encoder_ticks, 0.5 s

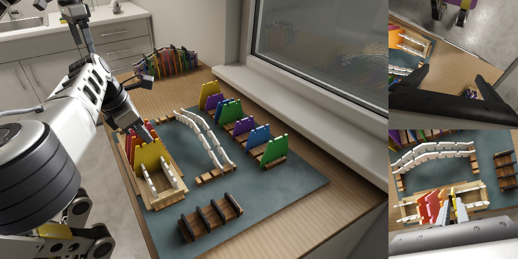R joints 122 73 -119 138 -105 80 78, 369 -276 149, 36 -9 -93, -22 -97 1, 16. L joints 120 32 -93 101 -62 98 -110, 390 103 294, 0 0 -100, 0 100 0, 110. Torso joints 348. Base. Camera 179 -728 528, 48 63 -61, 77 -64 -5
3434,2882,691,3620,858,2954,2936,16,3415,2415,993,3196,1339,3165,798,110,348,0,0,2048

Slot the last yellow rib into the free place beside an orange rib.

3414,2707,708,3456,878,2899,2949,16,3414,2415,993,3196,1339,3165,798,110,349,0,0,2048
